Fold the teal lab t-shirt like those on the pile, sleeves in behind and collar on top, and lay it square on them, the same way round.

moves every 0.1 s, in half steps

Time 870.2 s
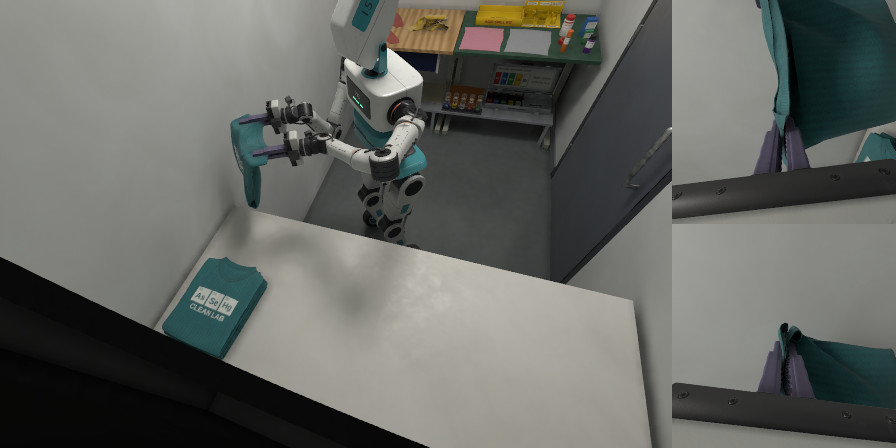C554 R375707528400504492504600501007e462764576 L397707479400504492504600501007e513684432

R503498504 L501498503 B513500510
R503498504
hold
hold
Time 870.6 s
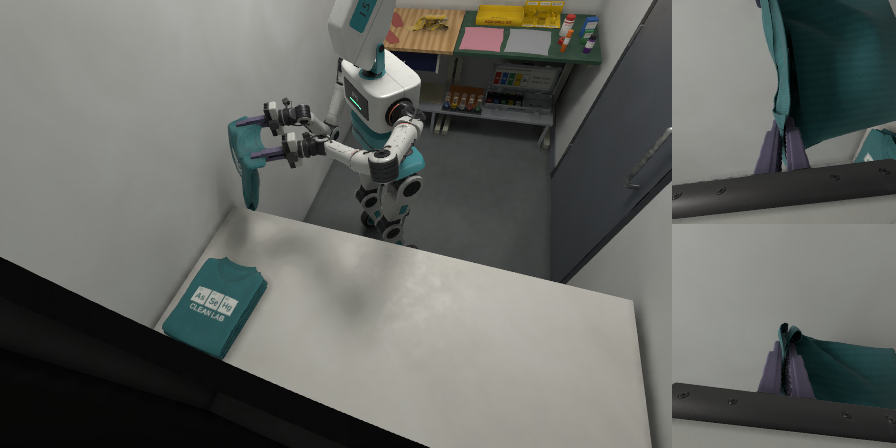C554 R374707526400504491504600501007e459764574 L396707478400503491503600501007e512684430

hold
hold
hold
hold
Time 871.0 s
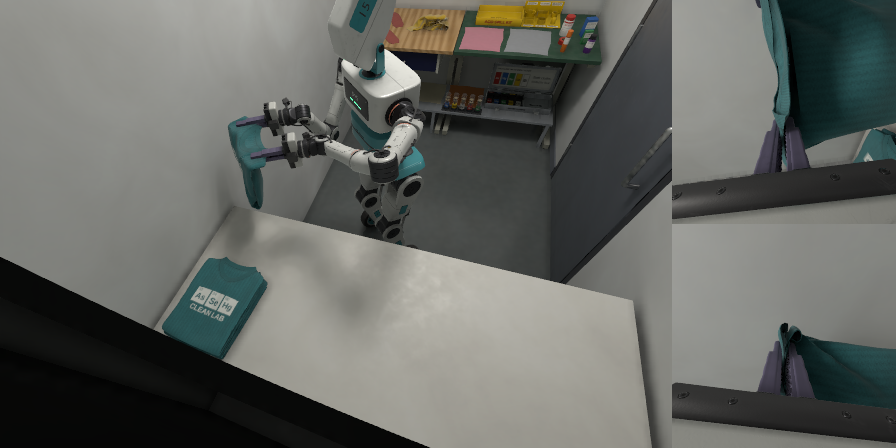C554 R374707526401504491504600501007e459764574 L396707478400504491503600501007e512684430

hold
B503500503
B513500512
B527501526
